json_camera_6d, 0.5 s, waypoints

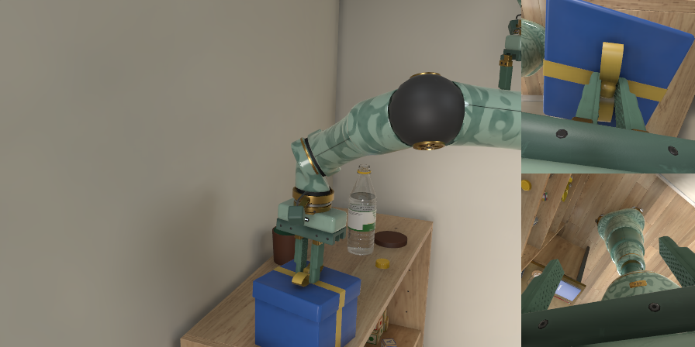R 551 -162 1322, 0 96 28, 94 -9 33, 110. L 82 173 1115, -4 96 28, -81 -19 55, 17. Camera 1663, 0 -96 -28
{"right": {"position": [0.551, -0.162, 1.322], "rotation": [-0.342, -0.265, 0.901, 0.940, -0.095, 0.329], "gripper": 0.110}, "left": {"position": [0.082, 0.173, 1.115], "rotation": [-0.580, 0.201, -0.789, -0.813, -0.194, 0.549], "gripper": 0.017}}

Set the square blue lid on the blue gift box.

{"right": {"position": [0.551, -0.162, 1.323], "rotation": [-0.342, -0.265, 0.901, 0.940, -0.094, 0.329], "gripper": 0.110}, "left": {"position": [0.082, 0.180, 1.116], "rotation": [-0.581, 0.233, -0.780, -0.814, -0.167, 0.556], "gripper": 0.008}}
